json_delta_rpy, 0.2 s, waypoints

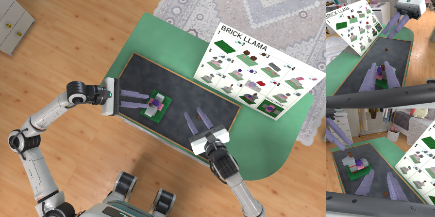R 595 -55 962, 55 57 -61, 72 -69 0, 41. L 564 135 966, 34 -74 -58, -91 -41 0, 25. Camera 418 -13 1877, 16 8 -98, 40 -92 -1

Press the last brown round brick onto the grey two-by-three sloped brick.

{"right": {"position": {"x": 9.6, "y": -15.7, "z": -23.2}, "rotation": {"roll": 0.8, "pitch": -0.8, "yaw": 8.0}, "grip": 0.24}, "left": {"position": {"x": -0.2, "y": 42.6, "z": 9.0}, "rotation": {"roll": -0.1, "pitch": 0.1, "yaw": 0.0}}}
